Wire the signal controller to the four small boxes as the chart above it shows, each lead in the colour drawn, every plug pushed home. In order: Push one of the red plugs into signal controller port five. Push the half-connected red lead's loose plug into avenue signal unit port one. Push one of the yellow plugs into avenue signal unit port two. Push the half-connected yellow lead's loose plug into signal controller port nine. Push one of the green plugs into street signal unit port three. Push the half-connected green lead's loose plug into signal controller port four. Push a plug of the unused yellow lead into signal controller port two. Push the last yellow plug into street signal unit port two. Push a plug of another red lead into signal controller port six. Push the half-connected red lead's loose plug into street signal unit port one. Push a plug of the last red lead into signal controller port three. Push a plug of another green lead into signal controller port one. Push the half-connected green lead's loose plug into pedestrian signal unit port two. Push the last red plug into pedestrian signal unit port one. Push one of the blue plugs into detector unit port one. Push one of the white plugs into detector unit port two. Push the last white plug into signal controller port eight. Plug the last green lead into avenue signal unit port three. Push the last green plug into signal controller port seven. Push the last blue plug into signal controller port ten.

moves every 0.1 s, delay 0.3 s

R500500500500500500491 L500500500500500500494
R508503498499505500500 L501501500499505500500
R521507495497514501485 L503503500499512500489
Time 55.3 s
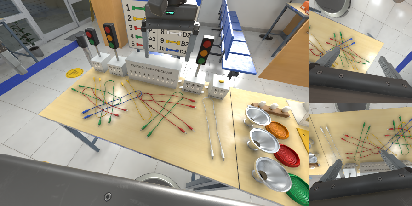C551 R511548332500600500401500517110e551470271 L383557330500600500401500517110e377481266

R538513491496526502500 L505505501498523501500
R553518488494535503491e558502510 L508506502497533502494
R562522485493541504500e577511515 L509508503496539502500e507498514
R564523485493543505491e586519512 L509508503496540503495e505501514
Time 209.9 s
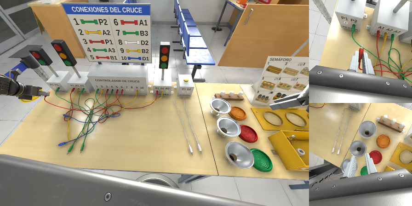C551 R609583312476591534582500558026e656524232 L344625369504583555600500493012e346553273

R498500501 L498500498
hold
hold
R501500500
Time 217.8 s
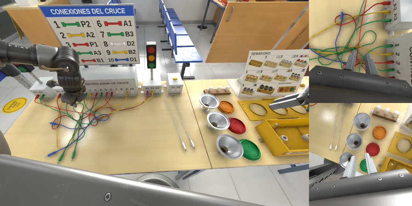C551 R609582312476591534582500558026e656524235 L401626348460591508516498599025e388526324

L532500487499488498500
L517501493
hold
hold
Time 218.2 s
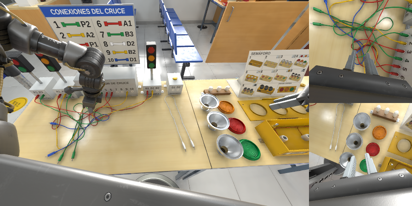C551 R609583312476591534582500558026e655524235 L421625340461592498491499600025e403523331

hold
hold
B500500503
B500500514
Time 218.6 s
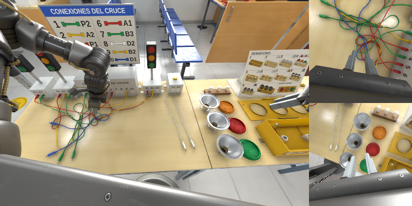C551 R609582312476591534582500558026e656524235 L425625338463593496488500599025e405523332

B500500530
R498499501 L498501500500499500500 B500500546
L497501500 B500500559
R497499501 B500500568
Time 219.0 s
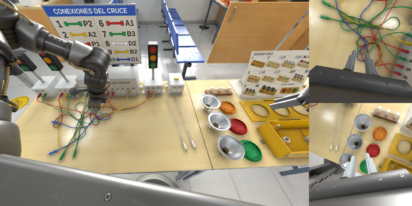C551 R609582312476591535582500558026e655524235 L424625338462593495488500599025e404523332

L499500499 B500500573
R499500500 B500500573
R500500500 B500500568
B500500560
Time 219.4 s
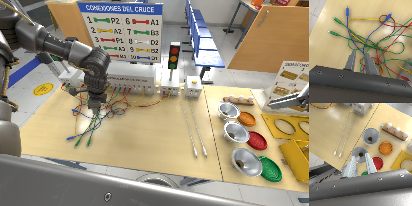C551 R608582313476591534582500558026e656524235 L424625338462593495487500599025e405523332

B500500546
R501500499 B500500531
R502500498 L502499500 B500500514
hold
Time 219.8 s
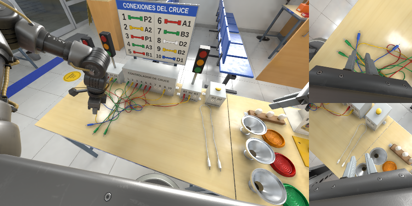C551 R608582313476591534582500558026e656524235 L424625338463593495487500599025e405523331

R502500498
hold
hold
hold
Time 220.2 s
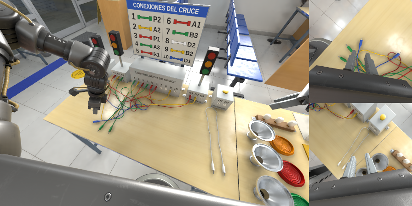C551 R609582312476591534582500558026e655524235 L424625338463593495487500599025e405523332

L500511500
L500522501
L500533501
L500537502
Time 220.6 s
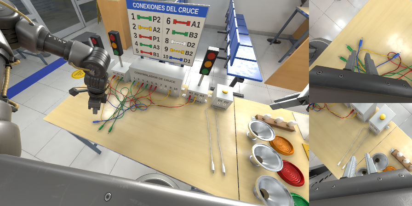C551 R609582312476591535582500558026e656524235 L425626338463593495487500599025e405524332

L500532501
L499522501
L500511500
hold
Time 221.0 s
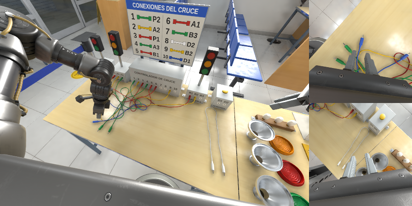C551 R609582312476591534582500558026e656524235 L425640339462592495487500599025e407535335

hold
hold
hold
hold
hold
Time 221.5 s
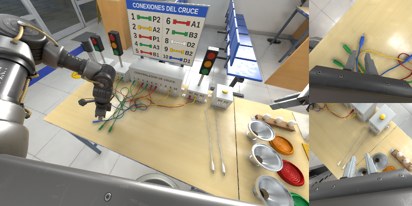C551 R609582312476591534582500558026e656524235 L425643339463593495487500599025e407537336

L499499499
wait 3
L491504498500501498500
L482509497500502496500e476502491
L476516496501504494500e464510486
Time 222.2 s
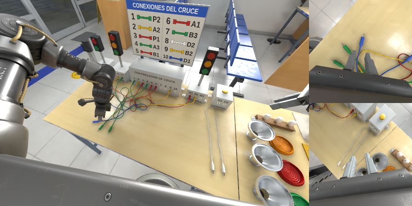C551 R609582312476591534582500558026e656524235 L424643339463593495487500599025e407537336

L476519496501504494500e462520484
L483520496e470520488
L493516499500501498500
L500509500
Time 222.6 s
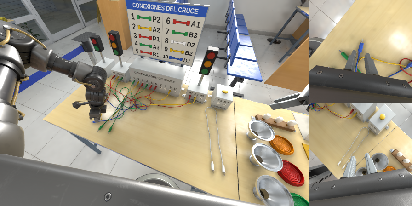C551 R609582312476591534582500558026e656524235 L416648337469595497491500600025e395541331

hold
L500500500
L499500500501500500475
hold
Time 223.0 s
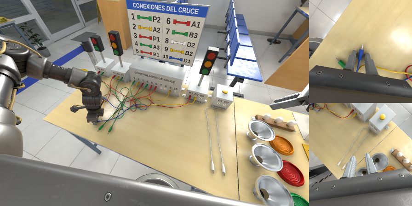C551 R609582312476591534582500558026e655524235 L414652337470595497492501600025e391545330

hold
hold
hold
hold
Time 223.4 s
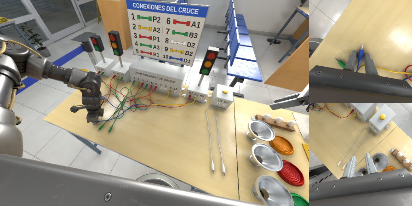C551 R609582312476591534582500558026e656524235 L414653337470595498492500600012e392545330

hold
hold
L500489500
L501476500
L503462499
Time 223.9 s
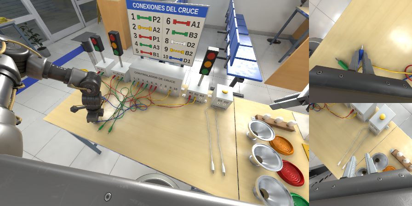C551 R609582312476591534582500558026e656524235 L414652337470595498492500600012e391545330

L508456496
L524464488e517473504
L543477480
L555487476
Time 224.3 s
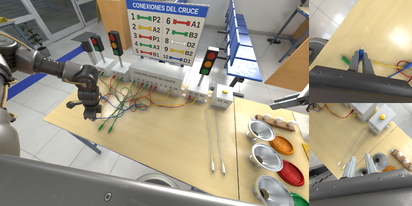C551 R609582312476591534582500558026e656524235 L416639337471596498492499600012e390536328

L557491475
L553494476
L546495478e554489513
L533497483e546484506
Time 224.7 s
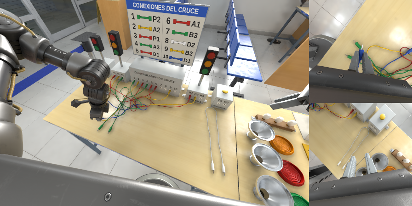C551 R609582312476591534582500558026e655524235 L434632328470595498492499600012e407530335

L523497489e532487502
L512499494
hold
hold
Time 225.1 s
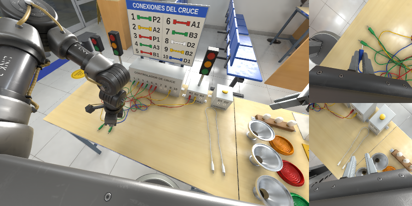C551 R609582312476591534582500558026e655524235 L449630320470595498492499600012e426526338

hold
hold
B500500497
B500500488
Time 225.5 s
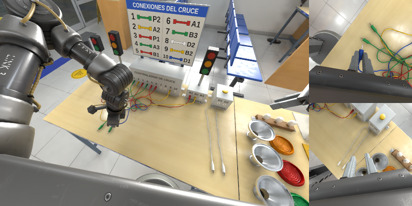C551 R609582312476591534582500558026e656524235 L451630320470595498492500600012e427526338

B500500475
R501500499 B500500461
R502500498 L501499500 B500500449
L502499500 B500500439
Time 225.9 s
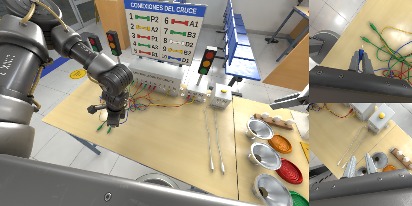C551 R609582312476591534582500558026e656524235 L451630320470596498492500600012e427526338

B500500430
R500500499 L501500500 B500500424
B500500421
B500500420
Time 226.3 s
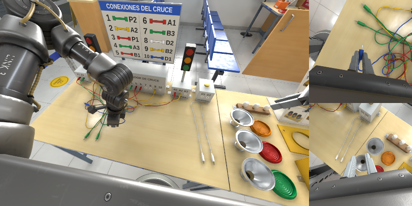C551 R609582312476591534582500558026e656524234 L451630320470595498492500600012e427526338

B500500422
B500500425
B500500432
B500500441
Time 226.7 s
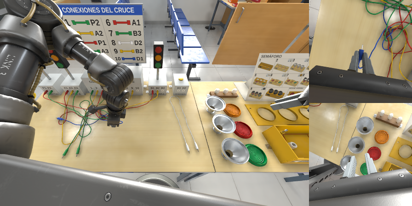C551 R609582312476591534582500558026e656524234 L451630320470595498492500600012e427526338

L499500500 B500500450
B500500463
R499500501 L499500500 B500500477
L499500500 B500500490
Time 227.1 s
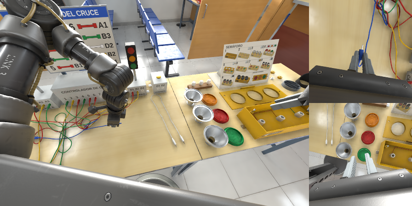C551 R609582312476591535582500558026e656525235 L451630320470595498492500600012e427526338

R498499502 L498500500
L499500500
hold
hold
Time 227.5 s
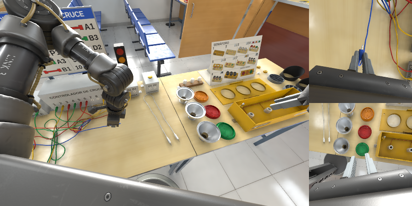C551 R609582312476591535582500558026e656524235 L450630320470595498492500600012e427526338

hold
L502500509500508500500
L505501519500517501500
L509503532500528501500
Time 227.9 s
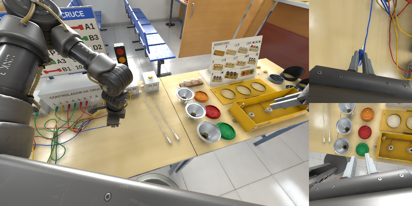C551 R609582312476591534582500558026e656524235 L450630320470595498492500600012e427526338

L513504540501536501500
L514503545501541501500e511500500
L515503546502542501500
L515503546502542501500
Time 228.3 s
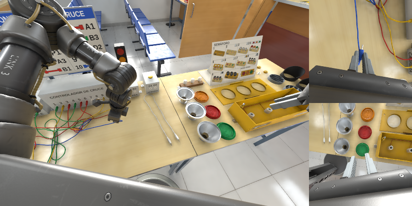C551 R609582312476591534582500558026e656524235 L454631331470595508527500596012e430527339

L517504546502542501500
L521503545502540501500
L526503543502536500500e491512502
L532501537502528499500e500514503
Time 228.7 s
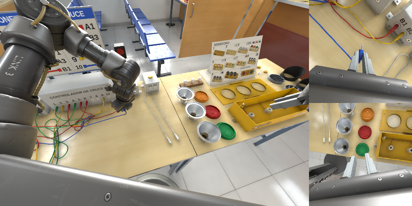C551 R609582312476591535582500558026e656524235 L460633350477594525576501565012e431527339

L537501528502519499500
L539500520501511499500
L536500513
L532500510
